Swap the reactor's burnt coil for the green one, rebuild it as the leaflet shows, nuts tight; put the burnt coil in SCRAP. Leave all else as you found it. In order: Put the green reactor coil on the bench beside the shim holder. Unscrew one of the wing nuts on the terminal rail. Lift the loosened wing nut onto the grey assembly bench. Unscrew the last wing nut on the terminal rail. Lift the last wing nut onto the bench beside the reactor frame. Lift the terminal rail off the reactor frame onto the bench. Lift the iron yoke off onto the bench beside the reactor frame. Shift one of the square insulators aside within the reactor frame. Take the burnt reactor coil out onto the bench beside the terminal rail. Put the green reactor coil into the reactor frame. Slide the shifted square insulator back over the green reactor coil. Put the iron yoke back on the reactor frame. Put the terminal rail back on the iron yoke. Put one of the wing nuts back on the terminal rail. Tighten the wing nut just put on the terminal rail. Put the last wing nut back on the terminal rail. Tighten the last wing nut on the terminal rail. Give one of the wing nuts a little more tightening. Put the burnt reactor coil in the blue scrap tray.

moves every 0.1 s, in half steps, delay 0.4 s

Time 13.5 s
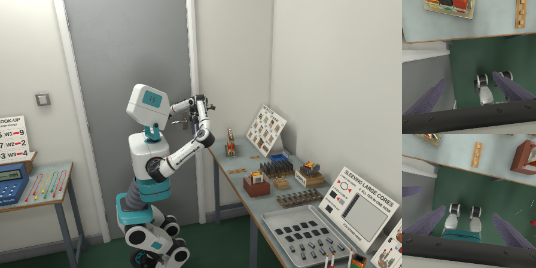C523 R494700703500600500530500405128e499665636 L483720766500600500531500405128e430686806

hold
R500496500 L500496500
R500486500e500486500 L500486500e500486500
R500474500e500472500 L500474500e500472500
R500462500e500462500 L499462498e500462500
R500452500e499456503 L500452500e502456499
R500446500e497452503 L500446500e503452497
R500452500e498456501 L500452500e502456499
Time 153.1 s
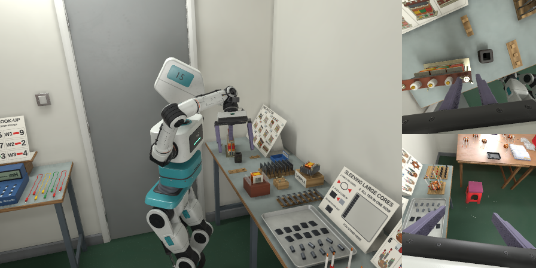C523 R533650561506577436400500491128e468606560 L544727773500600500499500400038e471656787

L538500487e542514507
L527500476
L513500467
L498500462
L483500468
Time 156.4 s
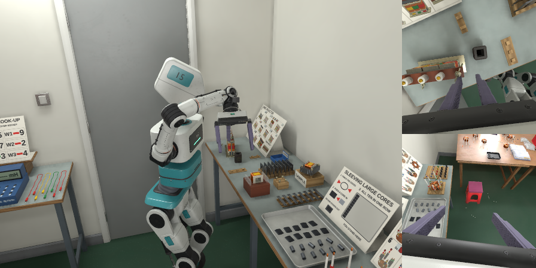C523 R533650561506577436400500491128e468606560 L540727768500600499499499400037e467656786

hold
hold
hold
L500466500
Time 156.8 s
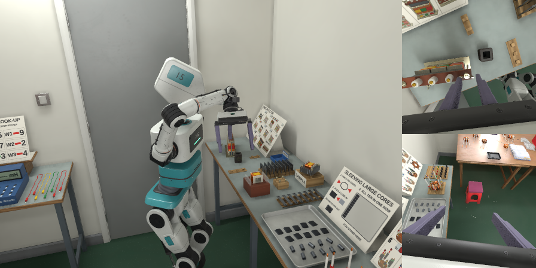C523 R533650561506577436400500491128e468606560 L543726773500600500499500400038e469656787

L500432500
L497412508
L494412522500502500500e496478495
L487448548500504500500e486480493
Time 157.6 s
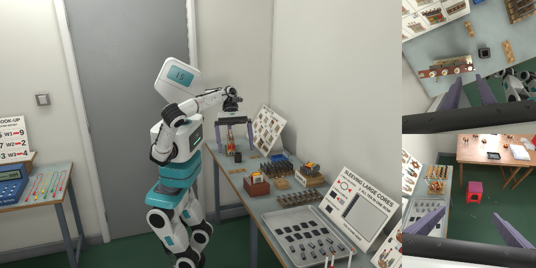C523 R533650561506577436400500491128e468606560 L542706777501600500498500400038e469653786

L480576575502506499497
L482576574502504499500
L480576575503504501500
L480576575502506499500
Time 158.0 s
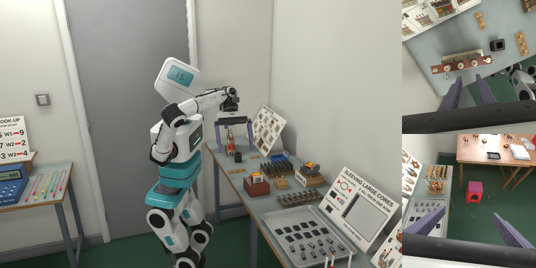C523 R533650561506577436400500491128e468606560 L537715794500600499493499400038e463654785

L481578572502506499500
L485582564502504499500
L487586555502504499500
L491582538e516532507
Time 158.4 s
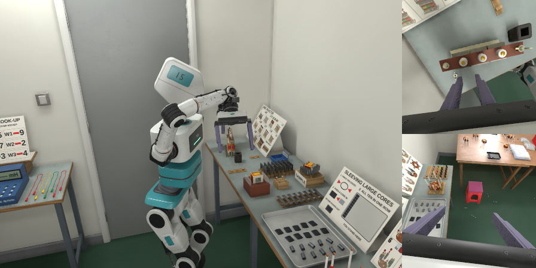C523 R533650561506577436400500491128e468606560 L533731810499600499490499401035e462657785

L497568519
L500540506
hold
hold
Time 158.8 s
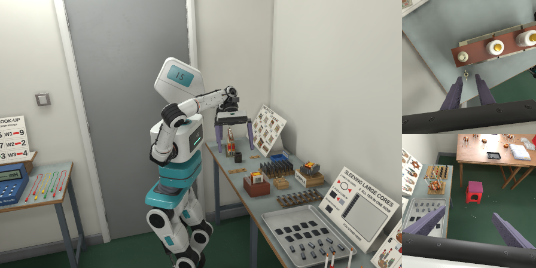C523 R533650561506577436400500491128e468606560 L529750823500600499486499401035e466662787

hold
L502528499500502500500
L501550497500504500500
L502538499
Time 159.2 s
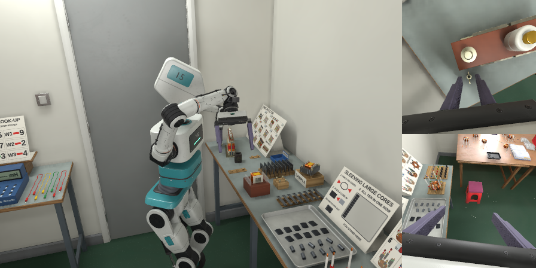C523 R533650561506577436400500491128e468606560 L529757825500600500486500401035e468666788

L500512500
hold
L500500500500500500465
hold
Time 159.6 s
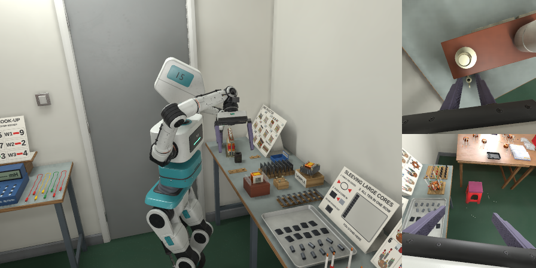C523 R533650561506577436400500491128e468606560 L529763824500600500484500401035e469668788

hold
hold
hold
hold
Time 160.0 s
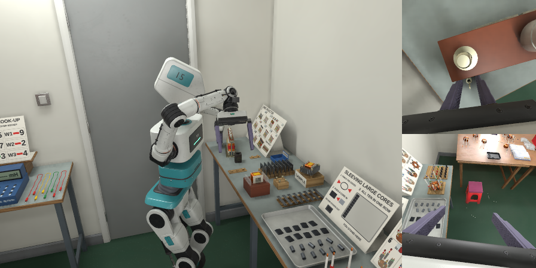C523 R533650561506577436400500491128e468606560 L529764825500600500484500401035e470668788

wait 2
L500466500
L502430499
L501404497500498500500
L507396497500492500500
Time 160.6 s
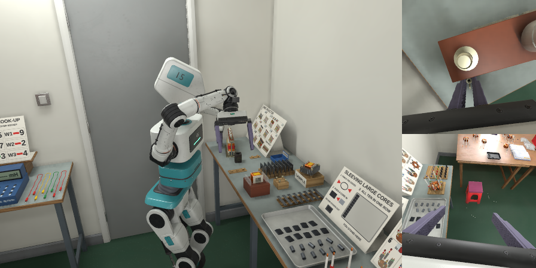C523 R533650561506577436400500491128e468606560 L529764825500600500484500401015e470668788

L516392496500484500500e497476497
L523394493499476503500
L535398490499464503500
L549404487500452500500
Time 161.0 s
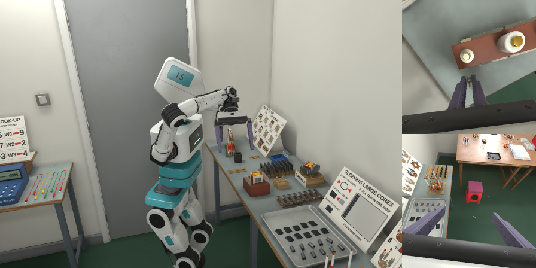C523 R533650561506577436400500491128e468606560 L529751824500600500485500401015e467664787

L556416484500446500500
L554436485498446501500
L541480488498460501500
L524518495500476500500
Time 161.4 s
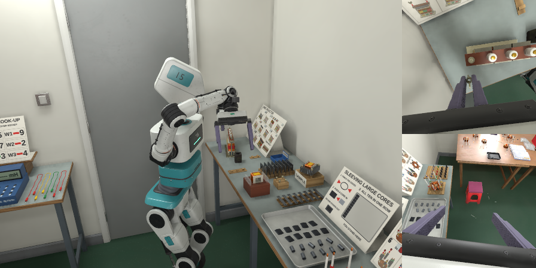C523 R533650561506577436400500491128e468606560 L534728823500600500503500400015e468658787

L510522498
hold
L500500500
hold
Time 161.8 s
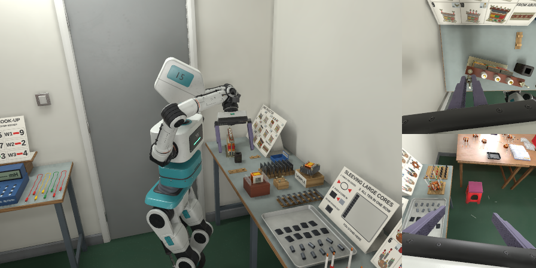C523 R533650561506577436400500491128e468606560 L545715820499600500538500408015e478655788

L501502502
L501510502500498500500
L503520501
L502522499
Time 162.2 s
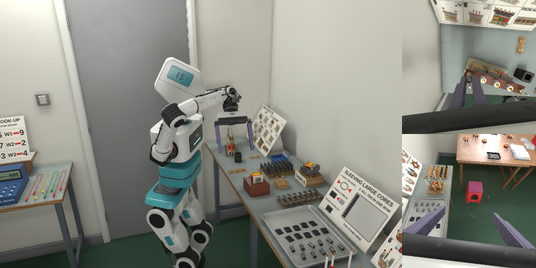C523 R533650561506577436400500491128e468606560 L546718820500600500542500409015e478656788

L500520500
L500516500
L500516500
L500516500
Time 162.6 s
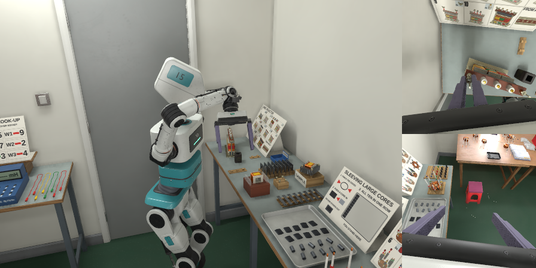C523 R533650561506577436400500491128e468606560 L546720820500600500543500410015e479656788

L502516499
L500510500
L500504500500504500500
L500504500500526500500
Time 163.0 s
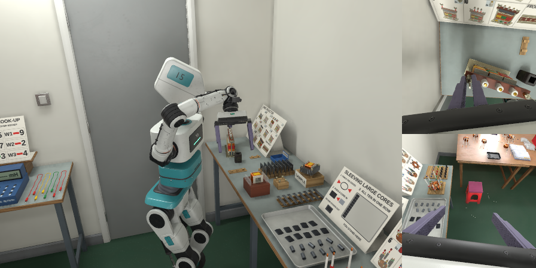C523 R533650561506577436400500491128e468606560 L546724820499600500543500410015e479657788

L500504500500548500500
L500504500500558500500
L500504500500556500500
L500504500500536500500
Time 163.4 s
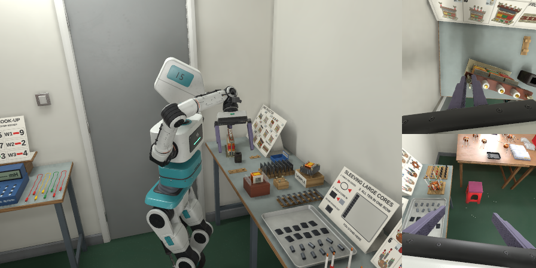C523 R533650561506577436400500491128e468606560 L546726820500600500542500409015e479657788

L501504502500514500500
hold
hold
L501504502500500500523
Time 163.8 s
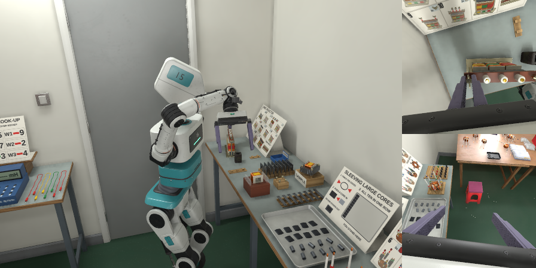C523 R533650561506577436400500491128e468606560 L546726820500600500506500400015e478658789

hold
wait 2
L500500500
hold
hold
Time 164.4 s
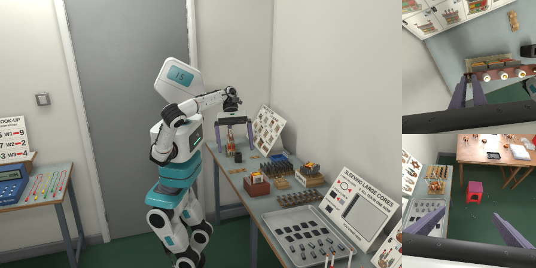C523 R533650561506577436400500491128e468606560 L546726820500600500500500400015e479658789

L497502503
L492504507
L480504510
L471502514
